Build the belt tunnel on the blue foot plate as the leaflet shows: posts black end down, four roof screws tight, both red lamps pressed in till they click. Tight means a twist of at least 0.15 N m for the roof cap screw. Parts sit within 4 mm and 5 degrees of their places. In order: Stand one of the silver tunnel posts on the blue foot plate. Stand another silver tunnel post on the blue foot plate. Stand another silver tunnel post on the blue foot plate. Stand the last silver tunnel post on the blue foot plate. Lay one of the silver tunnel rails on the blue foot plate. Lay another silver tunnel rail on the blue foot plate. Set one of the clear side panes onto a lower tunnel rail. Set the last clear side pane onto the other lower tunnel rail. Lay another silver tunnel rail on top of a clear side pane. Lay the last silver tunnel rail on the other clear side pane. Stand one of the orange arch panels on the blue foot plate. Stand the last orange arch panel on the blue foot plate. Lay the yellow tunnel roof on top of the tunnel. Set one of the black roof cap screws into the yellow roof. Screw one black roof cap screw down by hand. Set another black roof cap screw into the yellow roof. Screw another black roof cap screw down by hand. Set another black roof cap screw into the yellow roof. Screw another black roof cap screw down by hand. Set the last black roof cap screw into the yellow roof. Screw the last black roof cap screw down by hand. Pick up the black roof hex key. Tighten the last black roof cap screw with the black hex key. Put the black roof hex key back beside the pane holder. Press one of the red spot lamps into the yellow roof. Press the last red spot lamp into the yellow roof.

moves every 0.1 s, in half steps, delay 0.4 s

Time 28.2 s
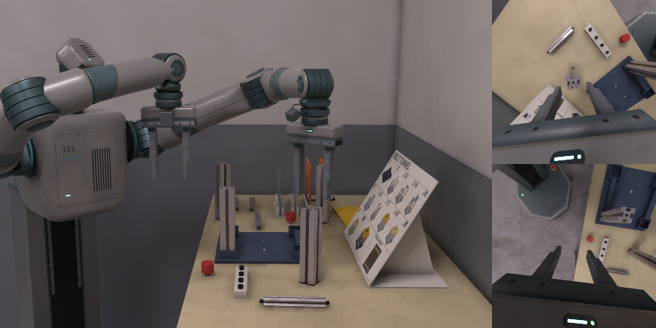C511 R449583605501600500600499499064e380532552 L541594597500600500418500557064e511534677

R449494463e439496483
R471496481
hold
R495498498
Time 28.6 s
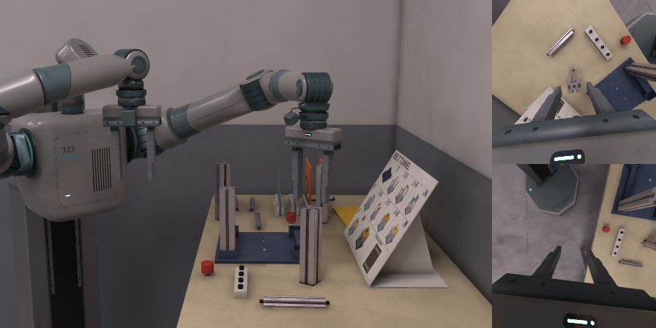C511 R431581591501600500600499499064e362534543 L540595596500600500418500557064e511534676

R497498499500500500500
hold
hold
L498504501
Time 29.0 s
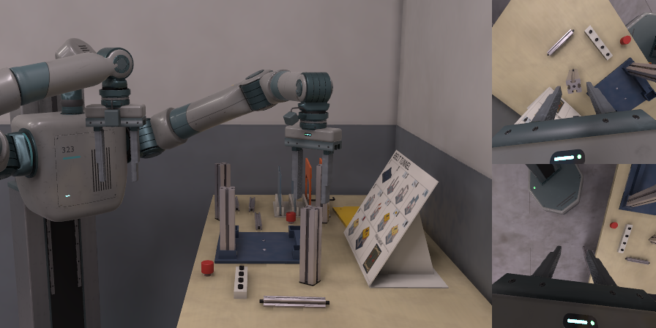C511 R427581587500600500600500499064e357532542 L540595596500600500418500557064e511534676

L498514501
L499534503
L499550503
L499562503501500497500
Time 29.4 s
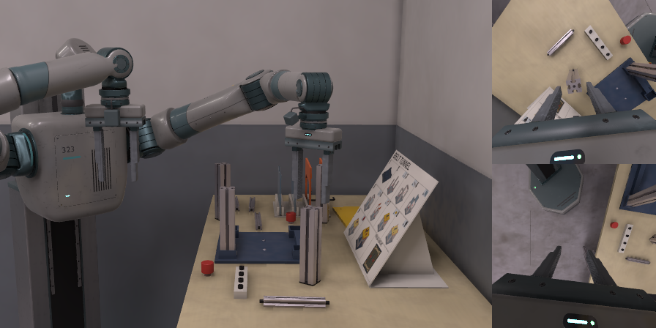C511 R426581587500600500600500499064e357533542 L540595596500600500418500557064e511534676

L497564504
L497552504
L497536504e505516496
L498518501
